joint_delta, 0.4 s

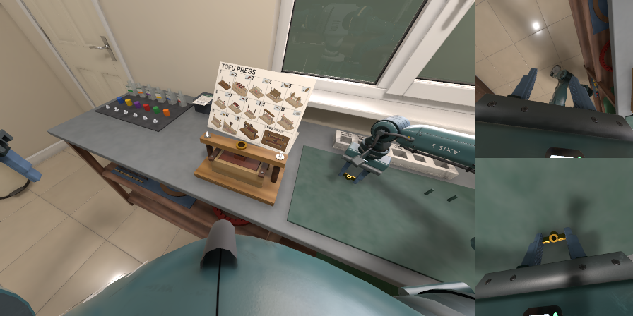R joints 78 76 -92 96 -95 76 -112, 424 -436 20, 1 0 -100, 73 68 1, 39. L joints 140 91 -120 116 -81 109 52, 328 429 218, -1 -1 -100, 42 -91 0, 60. Torso joints 349. Base. Camera 109 -6 477, 69 -6 -72, -8 -100 0

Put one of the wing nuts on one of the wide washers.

R526498522524508549517462 L500500500499500499500500 B500500500
